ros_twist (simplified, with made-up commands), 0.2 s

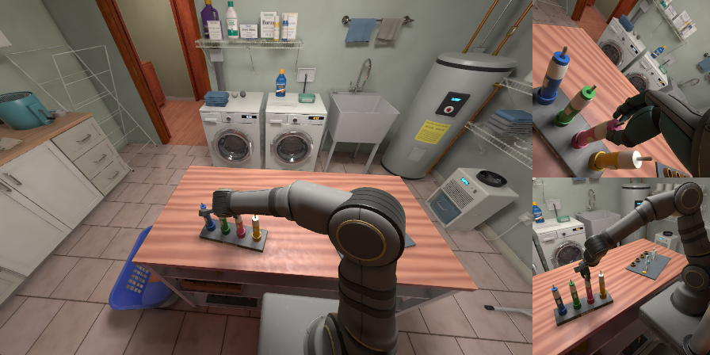R 400 307 183, 0 0 -100, 100 1 0, 21, tips 13 22 105, 20 55 105, 5 56 106. Base. Camera 22 167 724, 73 6 -68, 9 -100 0

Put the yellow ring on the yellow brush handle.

twist: {linear: {x: 0.000, y: 0.000, z: 0.000}, angular: {x: 0.00, y: 0.00, z: 0.00}}
gripper: {position: 0.027}
thumb: {thumb_x: 0.001, thumb_y: -0.005, thumb_z: 0.000}
index: {index_x: 0.000, index_y: 0.008, index_z: 0.000}
middle: {middle_x: 0.000, middle_y: 0.012, middle_z: 0.000}
cmd_vel: {linear: {x: 0.000, y: 0.000}, angular: {z: 0.00}}
